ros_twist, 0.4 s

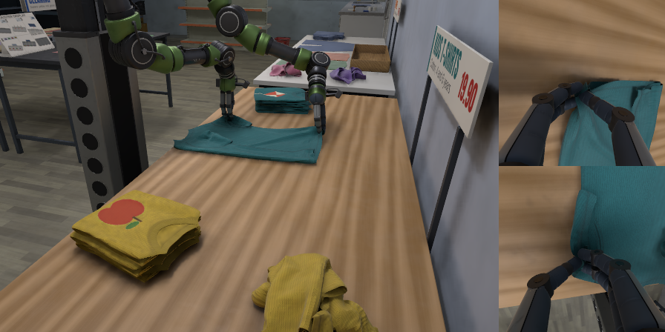R 270 197 43, 5 -12 -99, 3 -99 13, 0, tips 0 -7 145, 12 3 146, -12 4 147. L 622 149 39, 18 -28 -94, -3 -96 28, 0, tips 0 4 144, 12 -7 149, -12 -12 144. Base. Camera 727 -1086 504, -25 86 -45, 96 28 0

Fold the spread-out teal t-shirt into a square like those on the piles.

right_twist: {linear: {x: 0.000, y: -0.086, z: 0.081}, angular: {x: 0.38, y: -0.05, z: 0.02}}
right_gripper: {position: 0.000}
right_thumb: {thumb_x: 0.000, thumb_y: 0.000, thumb_z: 0.000}
right_index: {index_x: 0.000, index_y: 0.000, index_z: 0.000}
right_middle: {middle_x: 0.000, middle_y: 0.000, middle_z: 0.000}
left_twist: {linear: {x: -0.001, y: -0.042, z: 0.033}, angular: {x: 0.43, y: -0.07, z: 0.05}}
left_gripper: {position: 0.000}
left_thumb: {thumb_x: 0.000, thumb_y: 0.000, thumb_z: 0.000}
left_index: {index_x: 0.000, index_y: 0.000, index_z: 0.000}
left_middle: {middle_x: 0.000, middle_y: 0.000, middle_z: 0.000}
cmd_vel: {linear: {x: 0.000, y: 0.000}, angular: {z: 0.000}}
